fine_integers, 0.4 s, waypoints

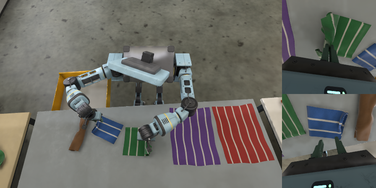R 470 -342 957, -1 10 -99, -3 -99 -10, 38. L 579 -3 914, -1 0 -100, 0 -100 0, 5. Base. Camera 776 23 2000, -45 -7 -89, -4 100 -5
46985,-34241,95724,-30387,392,102,3790,57856,-252,91397,31410,60,-103,455,0,0,0

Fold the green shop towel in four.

47006,-34246,95696,-30381,392,103,3790,57738,-5585,89757,31025,64,-18,0,-2,-12,0
